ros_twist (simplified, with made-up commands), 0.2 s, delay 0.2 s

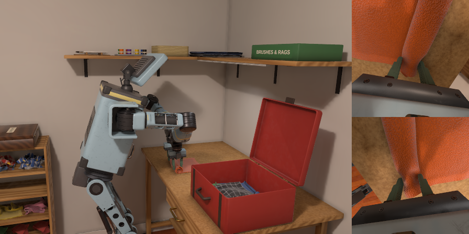R 401 30 27, 5 -1 -100, 100 -1 5, 40. L 417 209 26, 8 -1 -100, -100 0 -8, 42. Base. Camera -142 -1782 767, 27 94 -21, 96 -28 2

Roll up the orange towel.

right_twist: {linear: {x: 0.002, y: 0.000, z: -0.004}, angular: {x: -0.01, y: -0.28, z: 0.00}}
right_gripper: {position: 0.036}
left_twist: {linear: {x: 0.003, y: -0.001, z: -0.006}, angular: {x: 0.00, y: -0.25, z: 0.00}}
left_gripper: {position: 0.038}
cmd_vel: {linear: {x: 0.000, y: 0.000}, angular: {z: 0.00}}
